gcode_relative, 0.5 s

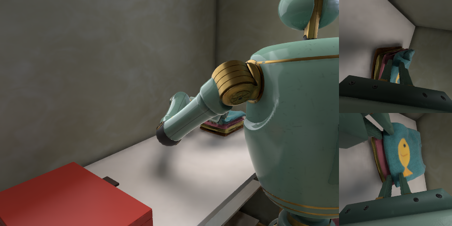R 535 59 865, 55 -45 -70, 39 -61 69, 20. L 629 121 865, 46 -71 -54, 29 -46 84, 20. Base. Camera -583 594 1312, 92 -23 -32, -25 -97 -3

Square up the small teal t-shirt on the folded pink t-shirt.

T1 G91 G1 X-7.2 Y12.0 Z4.0 A4.5 B2.8 C0.1 S19.8
T2 G91 G1 X-8.0 Y12.8 Z3.8 A4.1 B2.5 C0.2 S19.7
